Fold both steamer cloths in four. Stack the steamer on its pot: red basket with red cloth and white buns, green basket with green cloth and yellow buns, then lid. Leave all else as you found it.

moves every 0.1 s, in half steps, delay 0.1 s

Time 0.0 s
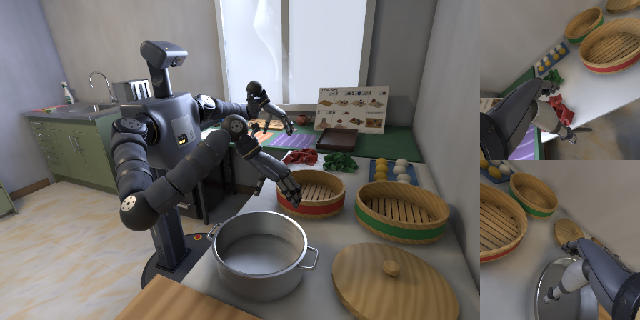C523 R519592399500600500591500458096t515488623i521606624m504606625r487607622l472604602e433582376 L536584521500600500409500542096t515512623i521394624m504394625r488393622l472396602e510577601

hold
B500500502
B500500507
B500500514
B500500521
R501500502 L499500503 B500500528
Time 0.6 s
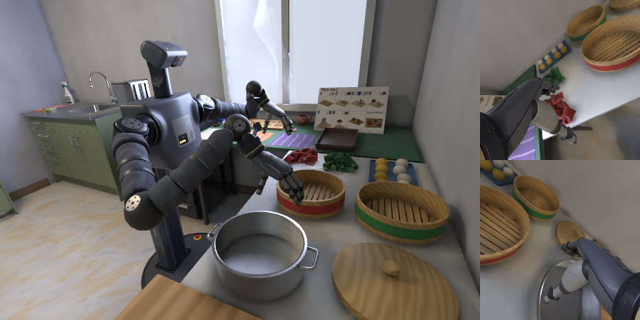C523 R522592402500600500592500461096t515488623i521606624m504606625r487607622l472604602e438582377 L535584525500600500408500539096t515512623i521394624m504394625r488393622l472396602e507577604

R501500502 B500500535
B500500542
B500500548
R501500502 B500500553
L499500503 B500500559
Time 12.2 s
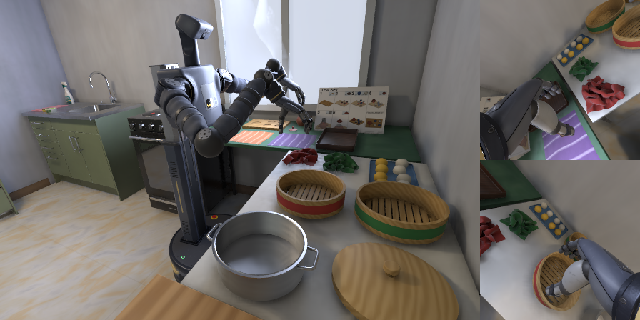C523 R546571483500600500599500486083t515499625i521595626m504598625r488596622l472598605e473562435 L563566572500600500417500555083t515502625i521405626m504402625r488404622l472401605e528555656

R497526579500482500500t500504500i500496500m500495500r500495500l501492504 L512534488500516500500t500497500i500504500m500505500r500505500l500507503
R499528575500482500500t500504500i500496500m500495500r500495500 L512536488500514500500t500496500i500504500m500505500r500505500l500503501
R502532572501484502500t500505500i500495500m500495500r500495500l500493502 L512538488498512501500t500492500i500505500m500505500r500505500l500503501
R504534568501486502500m500495500r500495500 L509542488498510501500t500496500m500505500r500505500l500506501
R504536563502488499500t500508500i500495500m500492500r500495500l500494500e518514529 L510544489500510500500t500493500i500505500m500508500r500505500l500509501
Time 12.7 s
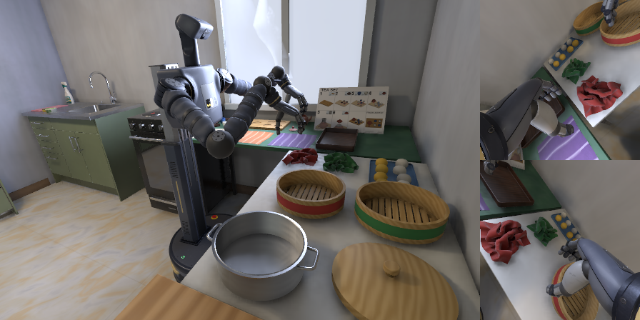C523 R546579503499600500600501501069t515505624i521588625m504590625r488588622l472587609e480567444 L566576569499600500424500565069t515495625i521412625m504410625r488412622l472410608e525559656

R504538561502490499500t500504500i500495500m500495500r500495500 L510546489499508498500t500496500i500505500m500505500r500505500
R506538555500492500500t500507500i500495500m500492500r500495500l500496500 L510546489499506498500t500493500i500505500m500508500r500505500l500506500
R508540551500494500500t500504500i500495500m500495500r500495500l500496500 L510548489500506500500t500497500i500505500m500505500r500505500l500504500
R510542548500494500500t500507500i500495500m500495500r500495500l500495500 L510550489t500493500i500505500m500505500r500505500l500506500
R513544544t500504500i500495500m500495500r500495500l500495500 L508550490500502500500t500496500i500505500m500505500r500505500
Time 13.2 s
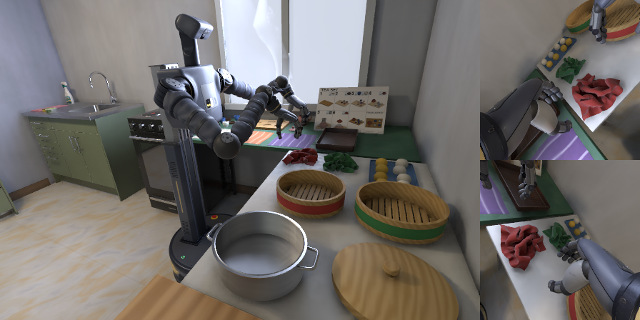C523 R548589518499600500600501508052t515513624i521581625m504580625r488580622l473580609e484572452 L569589566499600500428500570053t515488625i521419625m504420625r488420622l472420609e523564655

R514546538t500504500i500495500m500495500r500495500l500496500 L508552490i500505500m500505500r500505500l500504500
R514554534t500504500i500495500m500495500r500495500l500497500 L508558490t500496500i500505500m500505500r500505500
R513560529t500504500i500495500m500496500r500496500l500498500 L505562490t500496500i500505500m500504500r500504500l500502500
R511562526t500504500 L506562491t500495500r500503500
R508558521t500506499i500497499r500498500l500499500 L506558494
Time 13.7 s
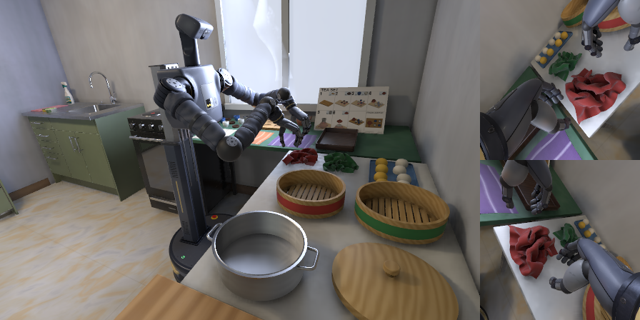C523 R552604527499600500600501509039t515520625i521573625m504573625r488574622l472575609e484578460 L571604564499600500429500570039t515481625i521427625m504427625r488427622l472425609e521570653

R505546516t500502500i500499500m500499500 L504546495t500488498i500506499m500504499
R504532510t500506499i500497500m500498500 L501532497t500497499i500502500m500501500
R502518503t500499500i500501500m499500500 L499516498t500501500i500499500
Ri500501500m499500500
Ri500501500 Li500499500
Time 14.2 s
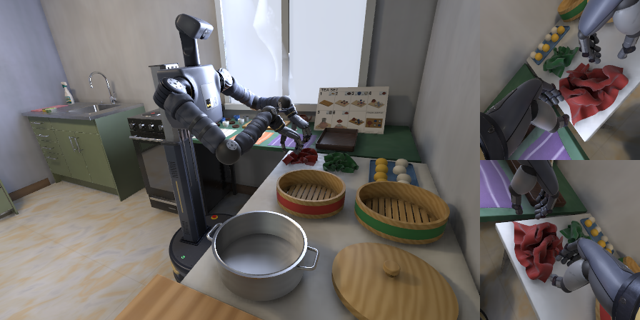C523 R553612529500600500600500509035t515522624i521572625m503572625r488572622l472575609e483581462 L571612563500600500429500570035t515478624i521428625m504429625r488427622l472425609e519573652

hold
Rm501500500
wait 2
R495502496500496500500 L500502500500502500500
R490506495502492499500 L500506500
R486512492502490499500 L500510500
R483516492500490500500e485500479 L499516498
R486520492500492500500e486500481 L499522498
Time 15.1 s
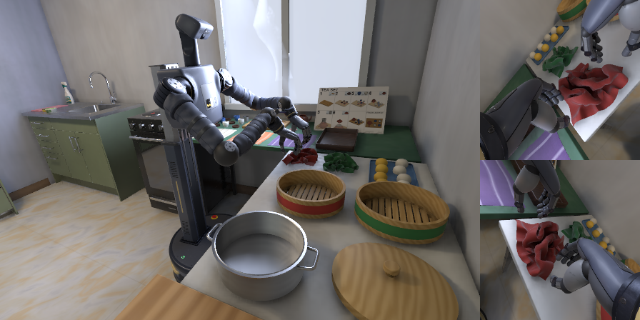C523 R551613528500600500599500514035t515522624i521572625m504572625r488572622l472575609e480581458 L571613563500600500429500571035t515478624i521428625m504429625r488427622l472425609e519573652

R491524496500494500500 L500526500
R496530498500496500500 L500528500
R499532498 L500530500
R500530500 L500528500
R500526500 L498526501
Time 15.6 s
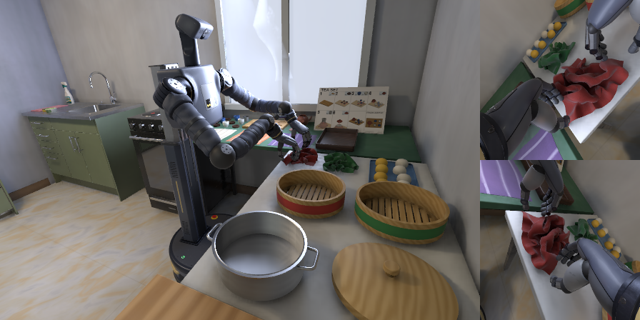C523 R549621527500600500598500518035t515522624i521572625m504572625r488572622l472575609e477583457 L571621563500600500429500571035t515478624i521428625m504428625r488427622l472425609e517576651

R500520500 L498522501
R500514500 L500516500
hold
R500502500
hold
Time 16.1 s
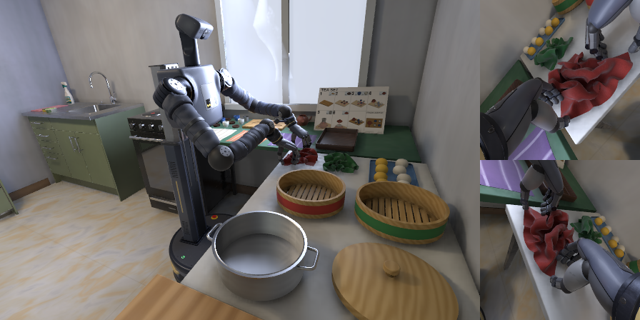C523 R549625527500600500598500518035t515522624i521572625m504572625r488572622l472575609e476585458 L571625563500600500429500571035t515478624i521428625m504428625r488427622l472425609e516577651

hold
R498502501 L500502500
R500504500 L500504500
R500504500 L499506498
R500506500 L500506500
R499506498 L500506500
R499506498 L500506500
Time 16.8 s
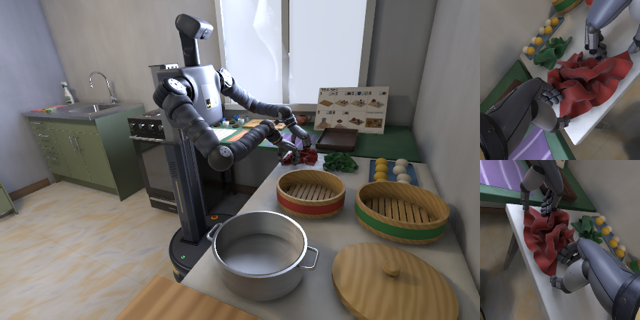C523 R549626527500600500598500518035t515522624i521572625m504572625r488572622l472575609e476585458 L571626563500600500429500571035t515478624i521428625m504428625r488427622l472425609e516578651

R499506498 L500508500
R500508500 L498510501
Rt500502500m500499500r500495500l500494500 Lt500496500i500501500m500501500r500506500l500506500
Rt501510498i500496499m500497499 L499508503t501488497i500505499m500503499
Rt500503500i500499500m500499500 Lt502480495i500509498m500505498
